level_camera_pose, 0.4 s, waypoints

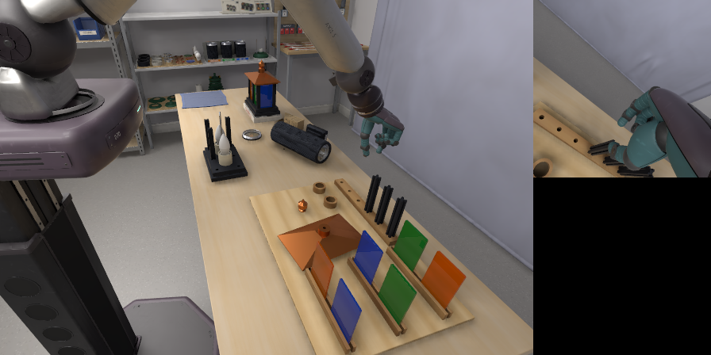R 279 368 667, 0 100 0, 92 0 38, 14, tips 15 26 124, 15 67 126, 7 43 74, -10 40 66, -21 39 60. Base. Camera 578, 0 56 83, 100 -1 0
R570592417500600500592500538014t500500500i500500500m500500500r500500500l500500500 B500500500

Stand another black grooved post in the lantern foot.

R574603410501600499595500530014i499499499
